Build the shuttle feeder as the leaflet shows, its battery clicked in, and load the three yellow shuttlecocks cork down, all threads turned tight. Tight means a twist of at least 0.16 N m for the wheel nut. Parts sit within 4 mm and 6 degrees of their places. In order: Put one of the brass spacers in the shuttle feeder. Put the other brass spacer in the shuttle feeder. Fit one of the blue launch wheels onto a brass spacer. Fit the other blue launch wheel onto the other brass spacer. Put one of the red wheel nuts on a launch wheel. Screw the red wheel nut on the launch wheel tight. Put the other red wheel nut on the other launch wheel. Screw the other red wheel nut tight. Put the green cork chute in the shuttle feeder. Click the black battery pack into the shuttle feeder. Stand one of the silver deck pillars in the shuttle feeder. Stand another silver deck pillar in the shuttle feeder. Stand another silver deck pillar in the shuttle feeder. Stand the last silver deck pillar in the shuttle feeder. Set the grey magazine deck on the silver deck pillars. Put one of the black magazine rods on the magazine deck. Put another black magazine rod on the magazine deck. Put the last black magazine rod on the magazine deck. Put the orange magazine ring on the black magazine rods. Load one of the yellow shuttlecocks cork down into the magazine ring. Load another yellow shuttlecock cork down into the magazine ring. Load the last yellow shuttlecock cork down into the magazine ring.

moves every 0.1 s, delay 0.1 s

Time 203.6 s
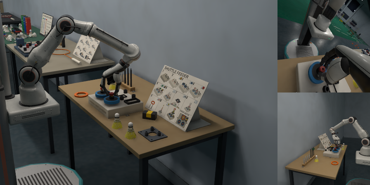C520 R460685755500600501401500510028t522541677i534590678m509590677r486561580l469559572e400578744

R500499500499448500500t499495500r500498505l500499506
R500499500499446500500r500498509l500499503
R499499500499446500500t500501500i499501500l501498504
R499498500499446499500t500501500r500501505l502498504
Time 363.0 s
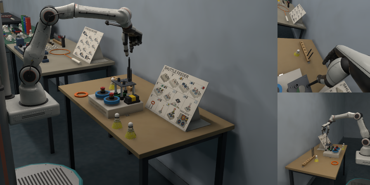C520 R486631804499600507537494593030t521531677i522602678m508562606r486557593l470555584e379566743

R495517551499500499500
R495524551499500499500
R496526550499500499500
R496527549
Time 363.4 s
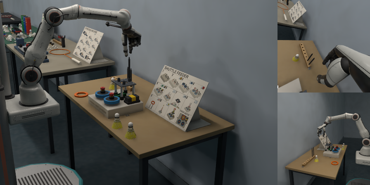C520 R484640826498600504537497593030t521531677i522602678m508562606r486557593l470555584e383569751

R496527548500500499500
R495528548500500499500
R496529548500500499500
R496531546500500498500
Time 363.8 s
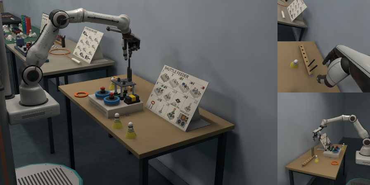C520 R482652847498600502537499593030t521530677i522602678m508562606r486557593l470555584e388575761

R496534544500500498500
R496536536500500499500
R497537528500500499500
R499536517
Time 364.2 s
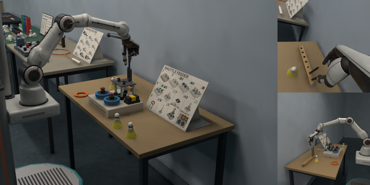C520 R481668863499600499536501593030t521531677i522602678m508562606r486557593l470555584e393582770

R500533507
R499525501
R499516499
R500508498
